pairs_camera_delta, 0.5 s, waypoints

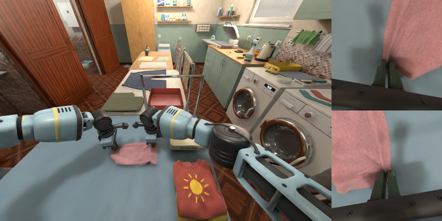R -68 189 617, 0 78 62, 0 -62 78, 7. L -276 200 604, 1 77 63, 20 62 -76, 7. Base. Head 0 39. Camera 1349, 0 -78 -63

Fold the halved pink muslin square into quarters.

R: position x=+0 y=+4 z=+2 rotation rx=+0.6 ry=-0.1 rz=-0.5 grip=-7 | L: position x=-1 y=+4 z=+1 rotation rx=+0.4 ry=+0.1 rz=+0.4 grip=-7 | base forward=+0 left=+0 turn_left=+0.0 | head pan=+0.0 tilt=+0.1
